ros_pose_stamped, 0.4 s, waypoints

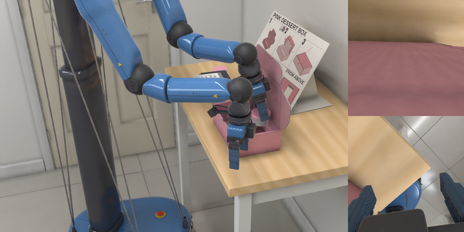R 557 -229 93, 0 0 -100, 0 -100 0, 94. L 571 10 118, 24 12 -96, 44 -90 0, 66. Base. Camera 880 -1439 966, -35 79 -50, 93 37 -6
right_pose: {position: {x: 0.5573, y: -0.2294, z: 0.0932}, orientation: {x: 1.000, y: 0.000, z: 0.000, w: 0.000}}
right_gripper: {position: 0.0940}
left_pose: {position: {x: 0.5714, y: 0.0095, z: 0.1184}, orientation: {x: -0.965, y: -0.225, z: -0.130, w: 0.032}}
left_gripper: {position: 0.0658}
base: {forward: 0.0000, left: 0.0000, turn_left: 0.000}

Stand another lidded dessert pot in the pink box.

right_pose: {position: {x: 0.5572, y: -0.2292, z: 0.0933}, orientation: {x: 1.000, y: 0.000, z: 0.000, w: 0.000}}
left_pose: {position: {x: 0.5703, y: 0.0103, z: 0.0569}, orientation: {x: -0.966, y: -0.226, z: -0.125, w: 0.027}}
left_gripper: {position: 0.0558}
